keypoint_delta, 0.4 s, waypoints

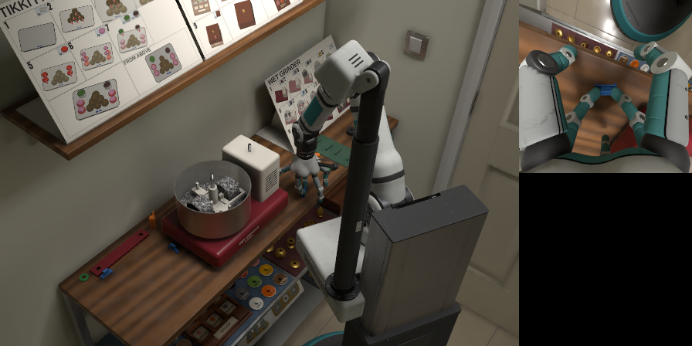R 160 1404 1456, 5 100 -2, -95 4 -31, 122, tips 0 -74 147, 70 -23 147, 10 12 149, -69 95 129, -14 -6 149. Base. Camera 2286, 0 68 74, 100 0 0

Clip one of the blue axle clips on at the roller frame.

R500484501487501495515500504t500500500i500500500m492492495r500500500l509505495 B500500500
